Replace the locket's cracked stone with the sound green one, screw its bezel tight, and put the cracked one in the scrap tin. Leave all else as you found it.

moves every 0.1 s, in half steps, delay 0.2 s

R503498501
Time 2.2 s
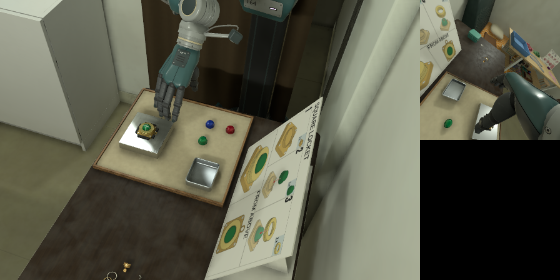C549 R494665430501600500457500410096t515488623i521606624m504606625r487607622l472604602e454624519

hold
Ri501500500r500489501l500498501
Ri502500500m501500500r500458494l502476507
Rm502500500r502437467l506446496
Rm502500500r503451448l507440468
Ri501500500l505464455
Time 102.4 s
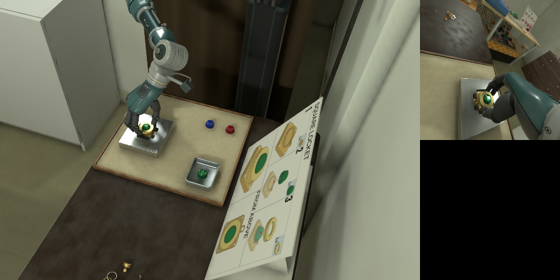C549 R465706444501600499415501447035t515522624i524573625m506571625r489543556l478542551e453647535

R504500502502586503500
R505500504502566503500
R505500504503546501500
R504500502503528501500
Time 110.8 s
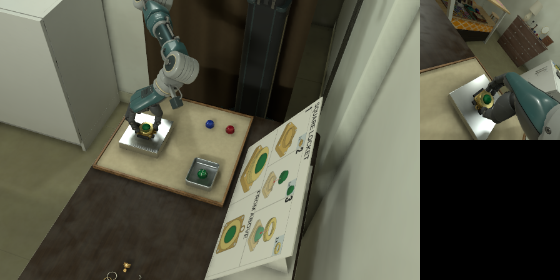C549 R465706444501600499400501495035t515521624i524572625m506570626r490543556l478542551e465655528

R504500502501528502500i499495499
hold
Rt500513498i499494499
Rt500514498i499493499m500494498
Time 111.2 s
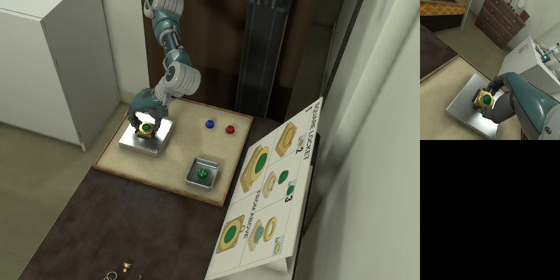C549 R465706444500600500403500526035t515521624i524572625m506570625r490543556l478542551e474656521

Rt500516497i499492499
R504500502500500500500t500508499i499496500m500496499
R503500501500504500500t500501500i500499500m500499500
Rt500499500i500501500m500501500
Rt500498500i500502500m500502500
R504500502500494500500t500498500i500502500m500502500
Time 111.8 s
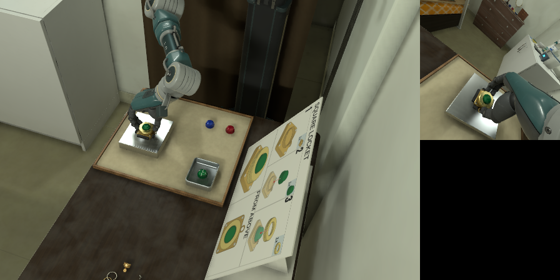C549 R465706444500600500404500528036t515520625i524572626m506571626r490543556l478542551e475656520

R503498501500480500500t500497500i500503500m500503500e481496511
R502496499500462500500t500495500i500505500m500507500r500498502l500499501
R500494500500442500500t500497500r500498506l501498505
R501496502502424499500l500499503
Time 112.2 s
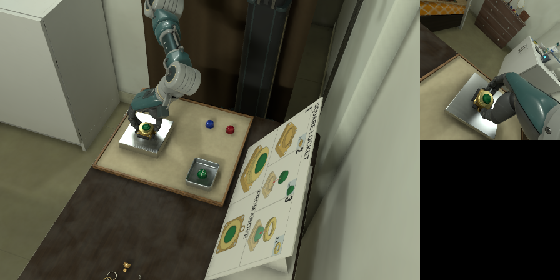C549 R465706445500600500402500522041t515518625i524575626m506573626r490543556l478542551e473656521

R500498500502406499500l501499505e425476563
R502498499499394498500r500500502l501499504
R500496500499392498500r500500502
R502496499501392497500r500500502e423444555
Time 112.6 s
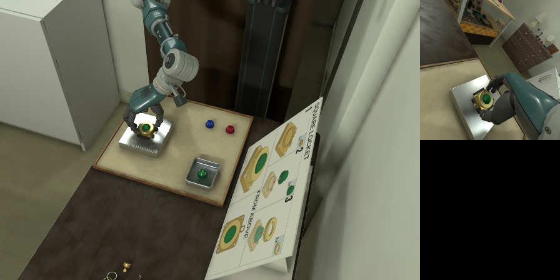C549 R465706444500600501405500468049t515515625i524579626m506579626r490540562l478540555e461653532

R501496497501390497500r500500502l500500501
R502496499499396498500r500500502
R502496499499406498500
R502496499499416498500e453428483
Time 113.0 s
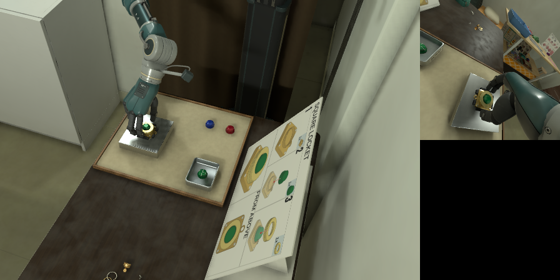C549 R465705444500600501458501409050t515514625i524579626m506579626r490540564l479539559e445642543

R498496497499426498500
R496496498499434498500
R499496498501438497500
R501496497501440497500
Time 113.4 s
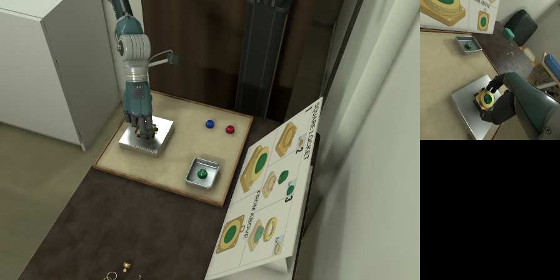C549 R465705444499600501514501401050t515514625i524579626m506579626r490540566l479539559e436628541

R502496496499436498500
R503498498500432500500
R506498499502426499500
R506498499502412499500
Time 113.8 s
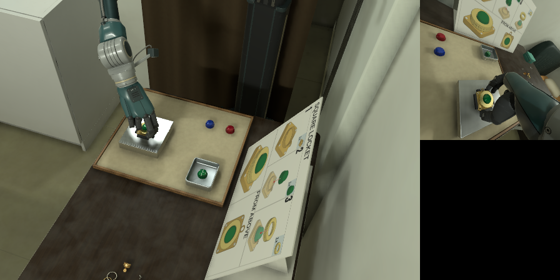C549 R465705444500600500562501422050t515514625i524579626m506579626r490540566l479539559e435624535

R504500500500398500500
R504500500500392500500
R504498500502394499500
R505498502503404501500
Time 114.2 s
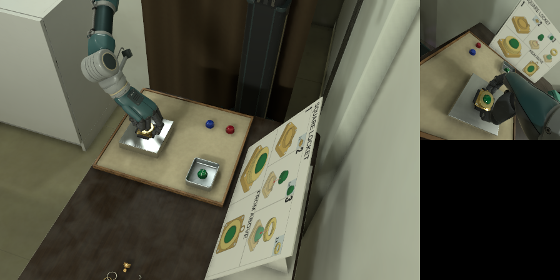C549 R465705443500600500597500474050t515514625i524579626m506579626r490540566l479539559e443628522

R504500502503418501500
R501498502501436502500
R499498503502454503500
R500500504502472503500
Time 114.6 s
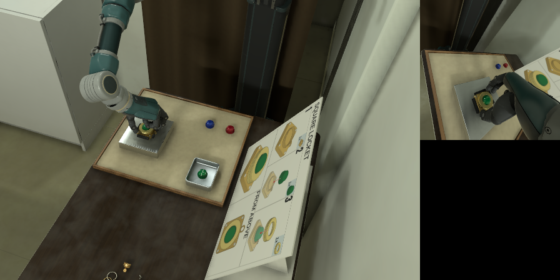C549 R466705443501600500590499543050t515515625i524579626m506579626r490540566l479539559e457626503

R501500502501484502500
hold
hold
hold
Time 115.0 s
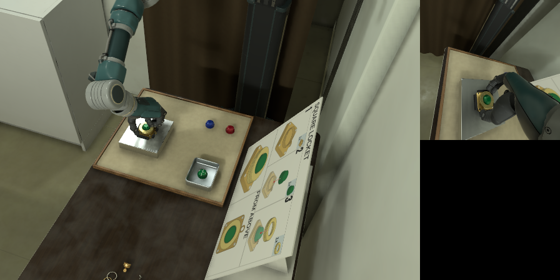C549 R466706443501600500577499564050t515515625i524579626m506579626r490540566l479539559e463625497

R504498502500502500500t500503500i499496500m500497500
R504498502500504500500t500509500i499494500m500491500
Rt500510500i500494500m500494500
Rt500505500i500493500m500494500
Rt500502499i500497499m500498499
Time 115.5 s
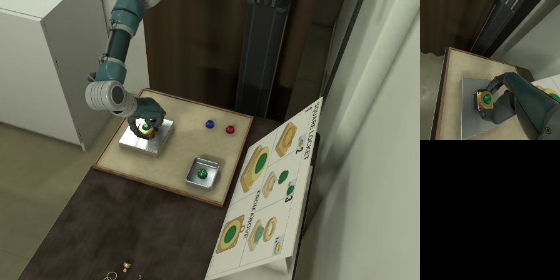C549 R466706443501600500578499563043t515518625i524575626m506576626r490540566l479539559e463625497

Rt501508498i499495498m500495498r500500499l500500499
Rt502516496i499493498m500493497r500500497l500500497
R503498501498502501500t502518496i499491499m500492498l501500497
R503498501498514501500i499491499r500500497
